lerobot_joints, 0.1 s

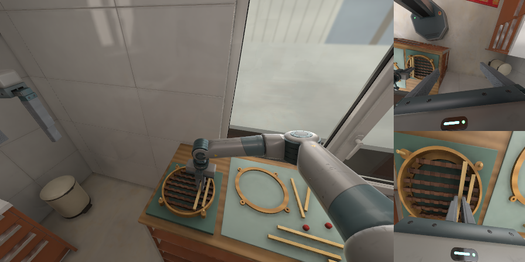R joints 76 22 -98 99 -105 79 99, 561 -52 83, 0 0 -100, -34 -94 0, 11. L joints 128 67 -99 109 113 -110 45, 475 426 499, 0 0 -100, 0 100 0, 128. Torso joints 800. Base. Camera 143 -4 741, 80 -6 -59, -7 -100 0
{"right_j1.pos": 76.5, "right_j2.pos": 22.2, "right_j3.pos": -98.3, "right_j4.pos": 99.5, "right_j5.pos": -105.1, "right_j6.pos": 79.0, "right_j7.pos": 99.3, "right_grip.pos": 9, "left_j1.pos": 128.3, "left_j2.pos": 67.2, "left_j3.pos": -98.8, "left_j4.pos": 108.9, "left_j5.pos": 113.2, "left_j6.pos": -110.0, "left_j7.pos": 44.7, "left_grip.pos": 100, "t1.pos": 800.2, "forward.pos": 0.0, "left.pos": 0.0, "turn_left.pos": 0.0}

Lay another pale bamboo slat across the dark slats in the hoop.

{"right_j1.pos": 76.4, "right_j2.pos": 22.1, "right_j3.pos": -98.4, "right_j4.pos": 99.2, "right_j5.pos": -105.2, "right_j6.pos": 78.9, "right_j7.pos": 99.1, "right_grip.pos": 0, "left_j1.pos": 128.4, "left_j2.pos": 67.2, "left_j3.pos": -98.8, "left_j4.pos": 109.0, "left_j5.pos": 113.2, "left_j6.pos": -110.0, "left_j7.pos": 44.7, "left_grip.pos": 100, "t1.pos": 800.2, "forward.pos": -0.2, "left.pos": -0.1, "turn_left.pos": 0.0}
